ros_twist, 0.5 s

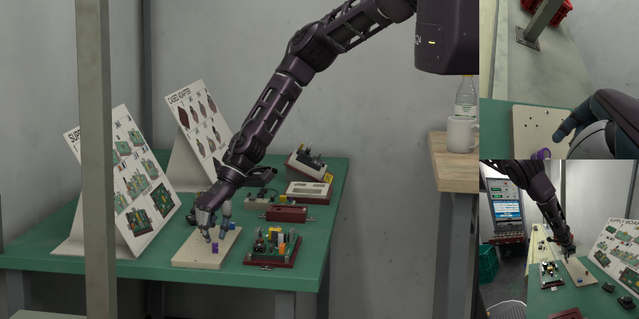R 443 -304 49, 0 0 -100, 86 50 0, 12, tips 12 22 104, 13 56 105, 5 36 62, -8 33 56, -18 33 50. Base. Camera 642 1290 579, -15 -96 -22, -99 15 1

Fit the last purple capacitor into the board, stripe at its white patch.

twist: {linear: {x: 0.000, y: -0.001, z: -0.029}, angular: {x: 0.00, y: 0.00, z: 0.00}}
gripper: {position: 0.004}
thumb: {thumb_x: 0.000, thumb_y: 0.010, thumb_z: 0.000}
index: {index_x: 0.001, index_y: -0.010, index_z: 0.000}
middle: {middle_x: 0.000, middle_y: 0.000, middle_z: 0.000}
ring: {ring_x: 0.000, ring_y: 0.000, ring_z: 0.000}
little: {little_x: 0.000, little_y: 0.000, little_z: 0.000}
cmd_vel: {linear: {x: 0.000, y: 0.000}, angular: {z: 0.000}}
